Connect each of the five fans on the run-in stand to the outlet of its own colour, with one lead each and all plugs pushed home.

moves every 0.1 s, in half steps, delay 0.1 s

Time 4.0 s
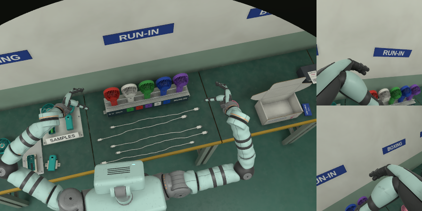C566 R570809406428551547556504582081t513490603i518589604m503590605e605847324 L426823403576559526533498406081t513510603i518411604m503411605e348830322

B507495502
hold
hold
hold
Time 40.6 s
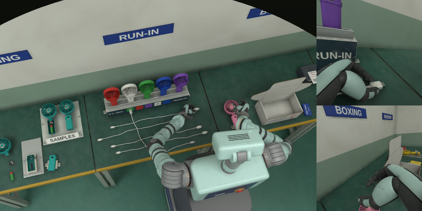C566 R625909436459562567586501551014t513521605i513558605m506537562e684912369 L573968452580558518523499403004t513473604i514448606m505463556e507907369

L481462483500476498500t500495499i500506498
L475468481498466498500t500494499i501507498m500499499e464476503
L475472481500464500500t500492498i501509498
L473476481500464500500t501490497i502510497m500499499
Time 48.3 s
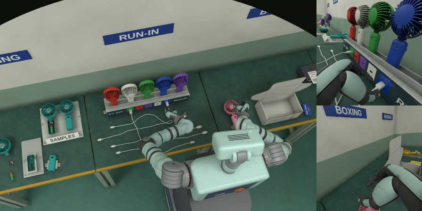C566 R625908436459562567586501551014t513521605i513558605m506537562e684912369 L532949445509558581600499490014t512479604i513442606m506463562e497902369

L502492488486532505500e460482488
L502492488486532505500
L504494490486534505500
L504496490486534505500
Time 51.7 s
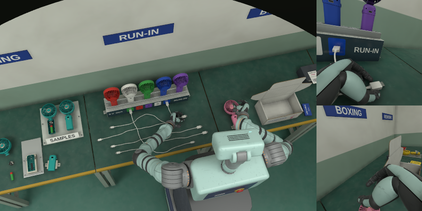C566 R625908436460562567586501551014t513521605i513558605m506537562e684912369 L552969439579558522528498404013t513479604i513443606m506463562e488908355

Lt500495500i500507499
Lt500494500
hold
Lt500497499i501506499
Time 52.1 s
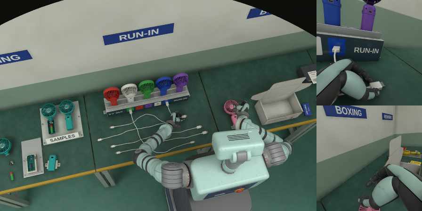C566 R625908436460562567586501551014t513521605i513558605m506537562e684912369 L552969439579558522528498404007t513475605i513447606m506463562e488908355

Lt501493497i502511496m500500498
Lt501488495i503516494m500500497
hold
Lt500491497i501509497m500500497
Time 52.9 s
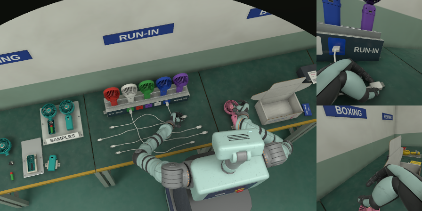C566 R625908436460562567586501551014t513521605i513558605m506537562e684912369 L552969439579558522528498404006t513475604i513449606m506463557e488908355

L500494498
L496480498t500493498i501506498
L490466498500498500500
L482460493500486498500
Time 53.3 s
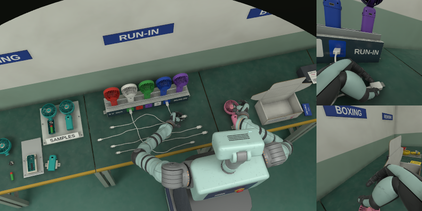C566 R625908436460562567586501551014t513521605i513558605m506537562e684912369 L552967439578558522529498404006t513475604i514449606m506463554e486907356

L474462489500472498500
L468468487500466500500e477494477
L466472487500464500500t501492498i501508498e483502473
L462478489502464500500t501491497i501510497m500499499e487504475
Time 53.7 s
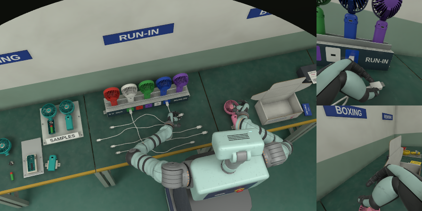C566 R625908436459562567586501551014t513521605i513558605m506537562e684912369 L545960437572558538548498412006t513474604i514449605m506463554e479902354

L460482488502466498500t501489497i501511496e491506476
L458486490500466498500t501488496i501512495e495508476
L454488490500464500500t501486496i502514495m500500499
L450490490500464500500
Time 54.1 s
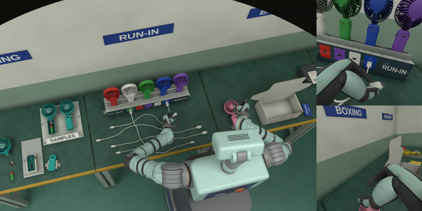C566 R625908436460562567586501551014t513521605i513558605m506537562e684912369 L536956436560557556570497428006t513474604i513450605m506462553e477903348

L448492490500464500500i502515495
L450496490500464500500
L452496490500464500500
L452496492502464500500t501487496i502513495
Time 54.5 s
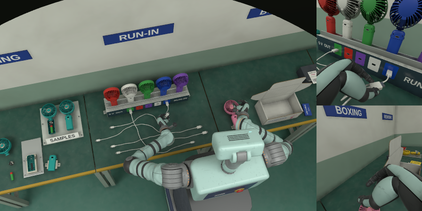C566 R625908436460562567586501551014t513521605i513558605m506537562e684912369 L524955434543557570587497450006t513474604i513450605m506462553e477905344

L452496492502464500500t501491498i502509497
L454496492500464500500t501490497i502510496
L454496492500464500500t500491498i501509497
L454498496500464500500t500489497i501510497
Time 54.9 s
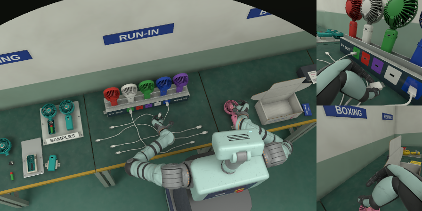C566 R625908436460562567586501551014t513521605i513558605m506537562e684912369 L512955433522557579597497475006t513475605i513450605m506462553e478907342

L454498500500464500500t501488496i502512496
L462500507500464500500t501486496i502514495
L473502515500464500500t502485495i503515494e529508533
L483506527500464500500i503516494
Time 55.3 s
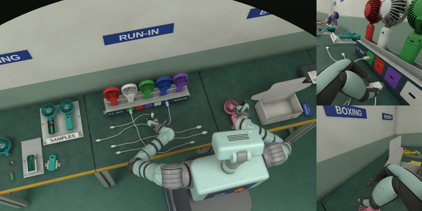C566 R625908436460562567586501551014t513521605i513558605m506537562e684912369 L502956435500557582600496503006t513474604i513450605m506462553e482910344

L491508536500466500500
L495506534500478500500
L495502528
L495498514500498500500
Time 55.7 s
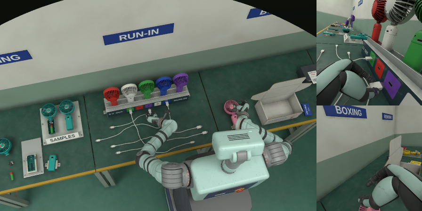C566 R625909436460562567586501551014t513521605i513558605m506537562e684912369 L500958442484557581597496523006t513474604i514450605m506462553e491911354

Lt501489497i501511496
L500496498t500493499i500507498
Lm500500501
Lt501492498
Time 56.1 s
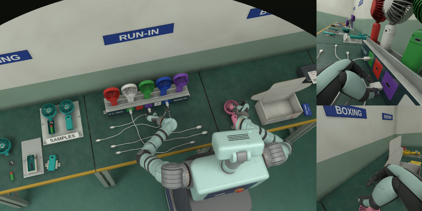C566 R625908436460562567586501551014t513521605i513558605m506537562e684912369 L499958443483557581597496523006t513475605i513450605m506462553e493911355

hold
hold
L500496500
L500492506498500500500
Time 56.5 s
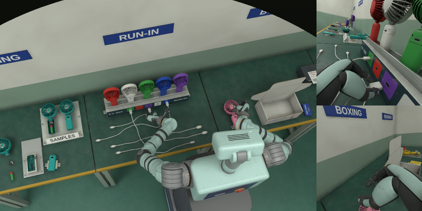C566 R625908436460562567586501551014t513521605i513558605m506537562e684912369 L499958444483557581597496523006t513474605i513449606m506462553e493911355

L500492508
L500496506498500500500
L500500506
L498502504
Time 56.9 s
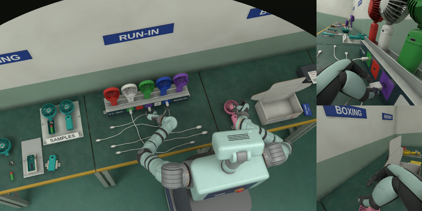C566 R625908436460562567586501551014t513521605i513558605m506537562e684912369 L499957445483558580597497523006t513474605i513449606m506462553e493910357

L496502502
L496502502
L498500504
L498500504
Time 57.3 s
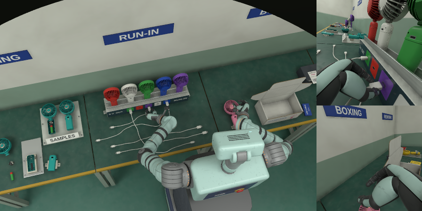C566 R625908436459562567586501551014t513521605i513558605m506537562e684912369 L499958446483558580597496523006t512474605i513449606m506462553e494911357

L498498504t502491498i502510497
L500496504t502490497i502512496
L500496504t502488497i502513496
L498496504t502487496i502514495m500500499
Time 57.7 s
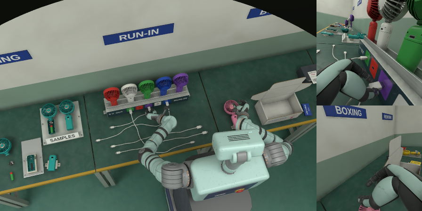C566 R625908436459562567586501551014t513521605i513558605m506537562e684912369 L499958447483558580597496523006t512474604i513450606m506462553e495911358

Lt503486495i503515494
Lt503485495i503516494
hold
hold
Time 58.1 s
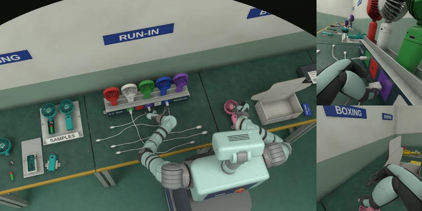C566 R625908436459562567586501551014t513521605i513558605m506537562e684912369 L499958447483558580597496523005t512474604i514450605m506462553e495910358

L500498506508498498500t504481494i503519492
L500498510516494495500t505472488i505528486m500500501
L500500512518492495500t506468485i506531482
L500500512518492497500t507468485i507531482
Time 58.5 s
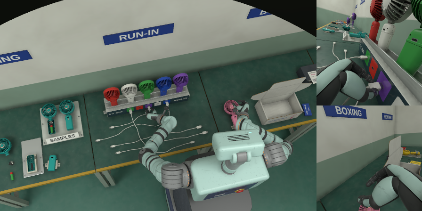C566 R625908436459562567586501551014t513521605i513558605m506537562e684912369 L499958447482554582597493525005t511473604i513450605m506462553e496911357

L499500514518492499500t508469485
L499500518516494499500t508471487i506530484m500500499
L497498520512494498500t509473488i506528485
L497498522506494496500t509475490i505526487
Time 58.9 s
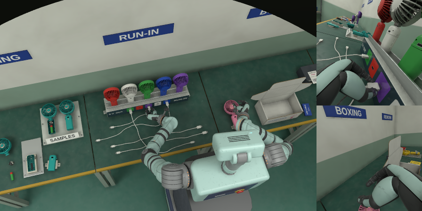C566 R625908435459562567586501551014t513521605i513558605m506537562e684912369 L498958448478543588595487530004t509473604i513450605m506462553e499913358

Lt509477491i504523489
Lt509479492i504522490
Lt509480493i503521491
Lt509481493
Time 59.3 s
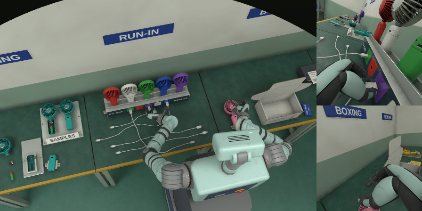C566 R625908436459562567586501551014t513521605i513558605m506537562e684912369 L498958450477542588594485532004t510473604i514450606m506462552e500912359

Lt507485496i502516494
L500498508t502495499i500506498
L500496504t499500500i499500500
L500498500t499501500i499499500e496496504
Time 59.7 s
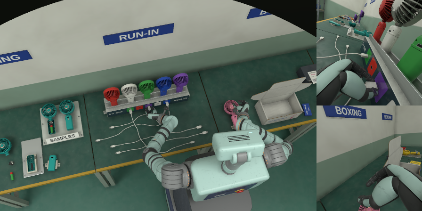C566 R625908436459562567586501551014t513521605i513558605m506537562e684912369 L498958450477542588594485532005t510473604i515449606m506462552e501912359

L500498496t500502500i500499500
Lt500502500i500499500
L500496492502500502500t501505499i500495499m500500502
L503498486506502510500t502504500i499495499m500501505
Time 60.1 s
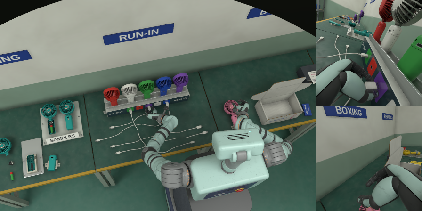C566 R625909436460562567586501551014t513521605i513558605m506537562e684912369 L499958450477542588594486532009t509476604i514446606m506462552e500912359

L505502480509504520500m500502506
L507504472511504522500t502501501i499499500m499501506
L509504468511504522500m499500505
L507502478507504514500
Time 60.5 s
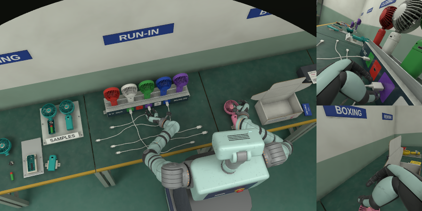C566 R625908436460562567586501551014t513521605i513558605m506537562e684912369 L500959445474532591596497528014t512479604i513442605m505464559e500914357

hold
L500498498502500500500m500500501
hold
hold
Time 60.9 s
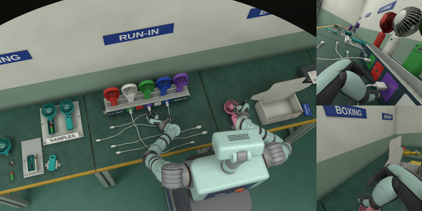C566 R625908436460562567586501551014t513521605i513558605m506537562e684912369 L500960443474529592596500527014t512479605i513442605m505464562e501915355

L498496498t501496500i500502500
L496496500t501494500i500505500
L494496500
L496496500t500495500i500505500
L498496500t500495500i500505500
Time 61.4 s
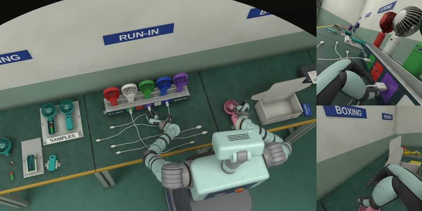C566 R625908436459562567586501551014t513521605i513558605m506537562e684912369 L500959443474528592596500527007t513474605i513446605m505464562e501915355

Lt500495500i500505500
Lt500497499i500503499
L498498500t501492498i501507498m500500498
Lm500500497
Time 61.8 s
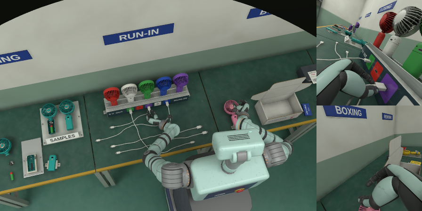C566 R625908436459562567586501551014t513521605i513558605m506537562e684912369 L500959444474528592596500527000t512470605i513451605m505464562e501915355

Lt501496499i501503499
Lt501497499m500500497
Lt501496499i501504499
Lt501495499i500505499m500500498
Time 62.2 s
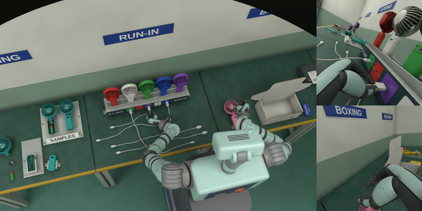C566 R625909436459562567586501551014t513521605i513558605m506537562e684912369 L499959444474528592596500527000t512468604i514453605m505464559e501915356

L500496502t501495498m500500498
L498496504t501494498i500506498m500500498
Li501506498
L498496506m500499498
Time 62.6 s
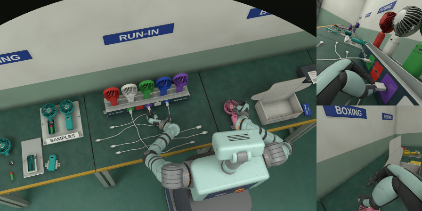C566 R625908436459562567586501551014t513521605i513558605m506537562e684912369 L499959444474528592596500527000t512467604i513453605m505463556e501915356

hold
L500496506
L500496508
hold
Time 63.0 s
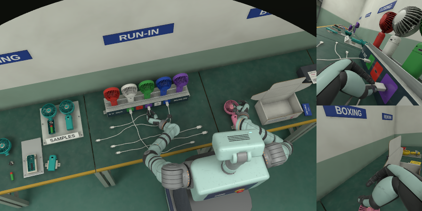C566 R625908436459562567586501551014t513521605i513558605m506537562e684912369 L499959444474529592596500527000t511467604i513453605m505462555e501915356

L498496510
L498496512
L497496514500500500500
L497498516
L497498516
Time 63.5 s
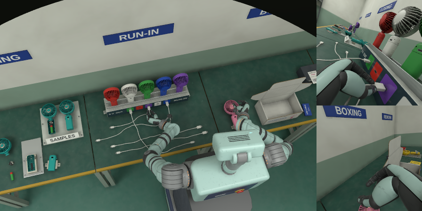C566 R625908435459562567586501551014t513521605i513558605m506537562e684912369 L499959444474529592596500528000t510466603i513452605m505462554e501914356

L497498518
L497498520
hold
hold
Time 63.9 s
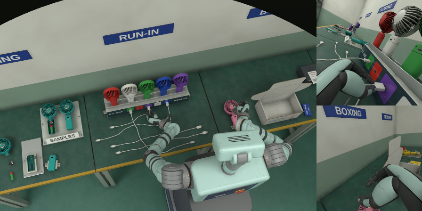C566 R625908435459562568586501551014t513521605i513558605m506537562e684912369 L499959444473529592596500528000t510466603i513451606m505462554e502914357

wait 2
L497496520
L497496522
hold
L497498522
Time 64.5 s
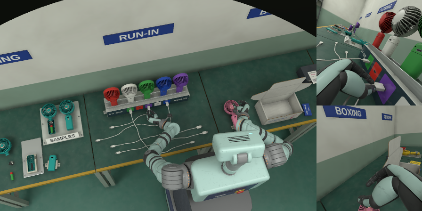C566 R625908435459562568586501551014t513521605i513558605m506537562e684912369 L499959445473529592596500528000t510465603i513451606m505462554e502914357

hold
hold
hold
L498498506
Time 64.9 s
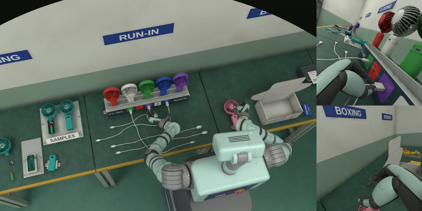C566 R625908435459562568586501551014t513521605i513558605m506537562e684912369 L500959445473529592596500528000t510466603i513451606m505462554e502914357

L498498496t503500500i501504499m500500501
L500498492t502507501i500496500m500501503
L500498492t501512501i499491500m500501507e492498500
Lt501512501i499490500
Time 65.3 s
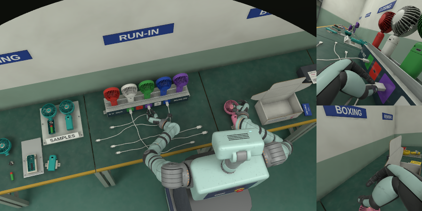C566 R625909437460562567586501551014t513521605i513558605m506537562e684912369 L500959445474529592596500527000t512469604i514451605m505463556e501915356

L500496494t500508500
Lt500503500m500500502
L500496496i500499500
L504484488
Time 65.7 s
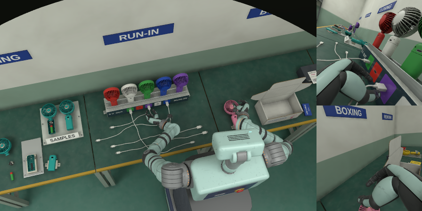C566 R625908436460562567586501551014t513521605i513558605m506537562e684912369 L500959444474529592596500527014t513479605i513442605m505464562e500914356

L511472478498502500500
L523470475494510502500
L535474475488520504500
L543480480484528503500
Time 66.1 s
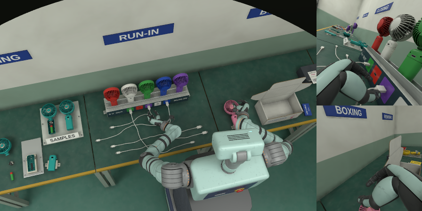C566 R625908436459562567586501551014t513521605i513558605m506537562e684912369 L503954440477531592597501524014t513479605i513442605m505464562e496914353

L547484484482530503500
L549486484482530503500e474490491
L549486484482530503500
L551486484482530503500
